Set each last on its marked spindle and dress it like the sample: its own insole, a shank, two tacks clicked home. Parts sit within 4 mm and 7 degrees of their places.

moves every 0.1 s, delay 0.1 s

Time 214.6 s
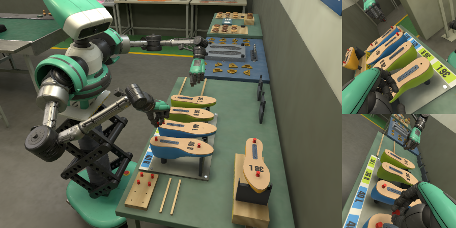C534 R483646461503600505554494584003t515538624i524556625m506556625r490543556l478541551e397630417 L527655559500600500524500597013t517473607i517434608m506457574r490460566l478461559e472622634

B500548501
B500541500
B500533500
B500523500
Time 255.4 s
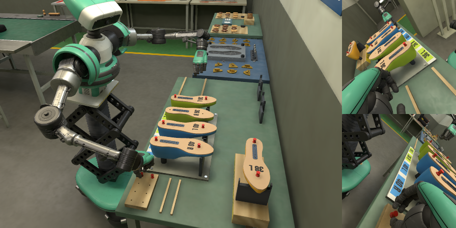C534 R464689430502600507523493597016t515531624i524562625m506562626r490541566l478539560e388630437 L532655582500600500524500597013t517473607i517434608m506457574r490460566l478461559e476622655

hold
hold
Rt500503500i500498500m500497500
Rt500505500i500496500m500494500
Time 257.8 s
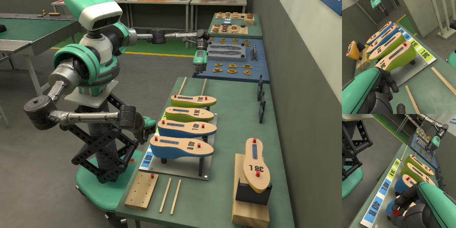C534 R468654442502600506528494596003t516538625i524557625m506554626r490542557l479541552e385617435 L532655582500600500524500597013t517473607i517434608m506457574r490460566l478461559e476622655

R518487549501507500500t499511496i499494498m500494497r500501499e506506500
R519489551501507499500t500512496
R520489551501506499500
R520489551501506500500
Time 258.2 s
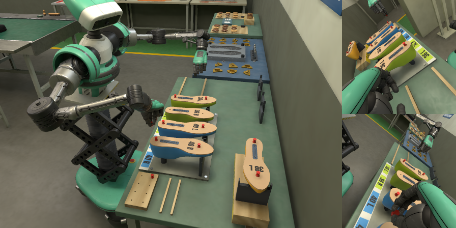C534 R477648465503600506538493592003t515538624i524557625m507554626r490543556l478542551e390621435 L532655582500600500524500597013t517473607i517434608m506457574r490460566l478461559e476622655

R520489551501506500500
R519489551500507499500
R519489551500507499500
R518491550501506500500
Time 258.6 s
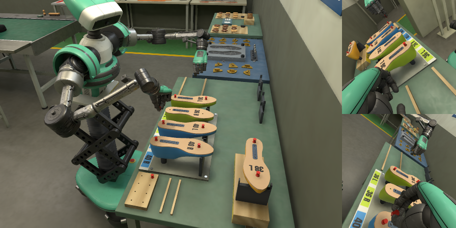C534 R485643487503600506546494588003t515538624i524557625m507554626r490543556l478542551e402630438 L532655582500600500524500597013t517473607i517434608m506457574r490460566l478461559e476622655

R518493547501506500500
R516501540500505500500
R512510534500504499500
R509521525501503499500
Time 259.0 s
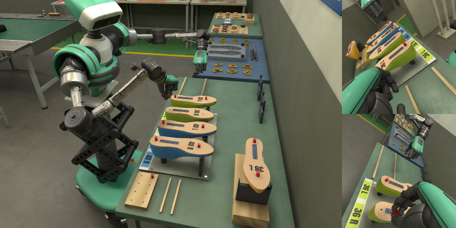C534 R491643503503600505552494585003t515538624i524557625m507554626r490543556l478542551e413634442 L532655582500600500524500597013t517473607i517434608m506457574r490460566l478461559e476622655

R506529518501503499500
R504529510t500510497i499495498m499495498
R501523504t499508497i499496498m499496498
R500513501500500500500
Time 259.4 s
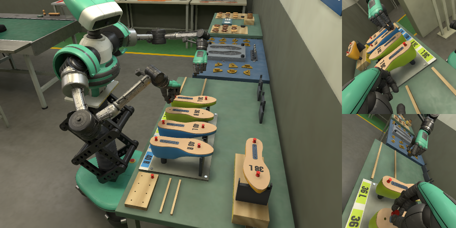C534 R493655510504600506554493584003t515538624i524557625m506554626r490543556l478542551e414639445 L532655582500600500524500597013t517473607i517434608m506457574r490460566l478461559e476622655

Ri499496499
R500500500t500508498
hold
R500500499
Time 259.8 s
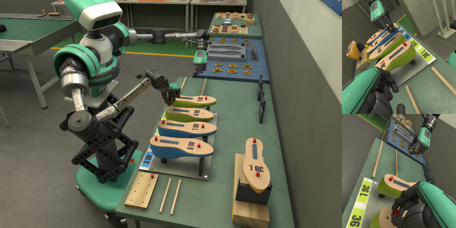C534 R493656510504600506554493584003t515537624i524557625m506554626r490543556l478542551e414640445 L532655582500600500524500597013t517473607i517434608m506457574r490460566l478461559e476622655

R500504499
R500508500
R500510500
R500509500
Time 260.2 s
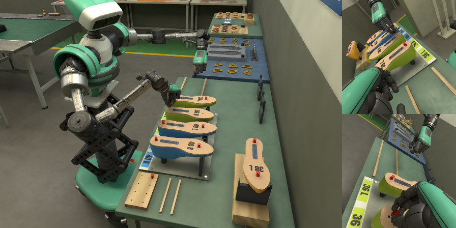C534 R493658510504600506554493584003t515537625i524557625m506554626r490543556l478542551e413640445 L532655582500600500524500597013t517473607i517434608m506457574r490460566l478461559e476622655

R500509500
R500509500
R500506500
hold
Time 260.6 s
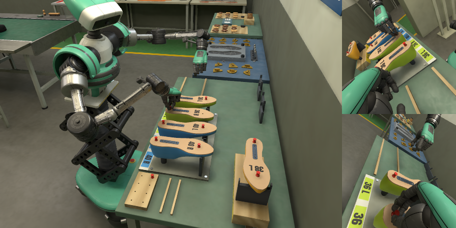C534 R493662510504600506554493584003t515537625i524557625m506554626r490543556l478542551e412641445 L532655582500600500524500597013t517473607i517434608m506457574r490460566l478461559e476622655

hold
Rt500506498i500497499m500497499
Rt500502500i500499500m500499500
Rt500499500i500501500m500501500
Rt500499500i500501500m500501500
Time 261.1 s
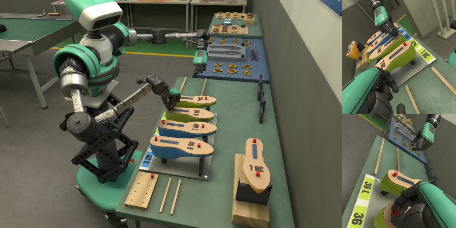C534 R493662510504600506554493584004t515537625i524557626m506555626r490543556l478542551e412641445 L532655582500600500524500597013t517473607i517434608m506457574r490460566l478461559e476622655

Rt500498500i500502500m500502500
Rt500497500i500503500m500503500
Rt500496500i499504500m500504500
Rm500504500r500499501l500499501
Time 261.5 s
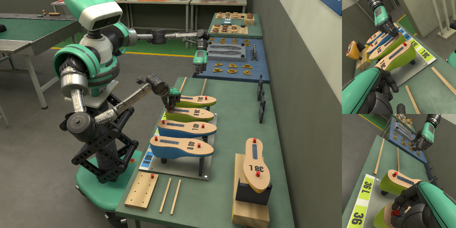C534 R493662509504600506554493584010t515534625i524560626m506558626r490543556l478542551e412641445 L532655582500600500524500597013t517473607i517434608m506457574r490460566l478461559e476622655

Rt500499500i500500499r500497503
Ri500499500r500498506l500498505
R500499500m500500499r500499504l501499504
R500495500r500500503l501498504
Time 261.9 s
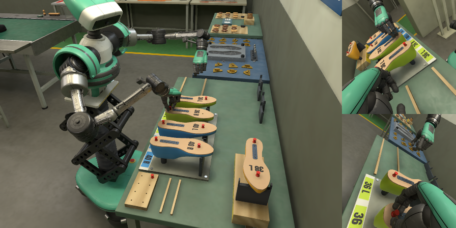C534 R493662509504600506554493584014t515532625i524561625m506561626r490540560l478540554e412641445 L532655582500600500524500597013t517473607i517434608m506457574r490460566l478461559e476622655

R500491500r500500502l501499503
R500491500497500502500r500500502
R500492500494500504500r500500502l500500502
R500495500495500503500r500500502
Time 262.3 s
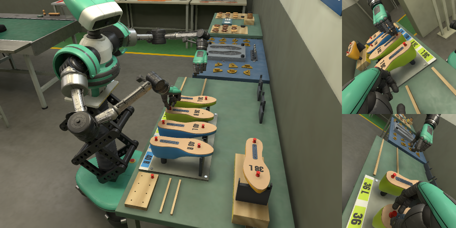C534 R493660509502600503555496584013t515532625i523561626m506561625r490540563l479539558e415640446 L532655582500600500524500597013t517473607i517434608m506457574r490460566l478461559e476622655

Rr500500502l500500501
Rr500500502l500501501
Rt500504500i500496500m500498500
Rt500507500i500494500m500495500
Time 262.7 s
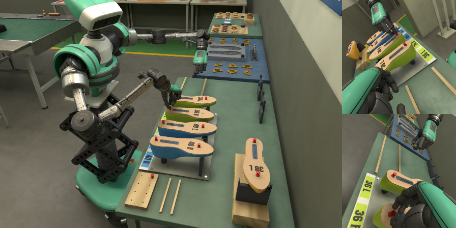C534 R493659509501600500555500584012t515533625i523560626m506560625r490540566l478539559e416640446 L532655582500600500524500597013t517473607i517434608m506457574r490460566l478461559e476622655

hold
Rt500506499i500494499m500495500
R500501500t500505499i500494499m500495500
R499506500i500496500m500495500
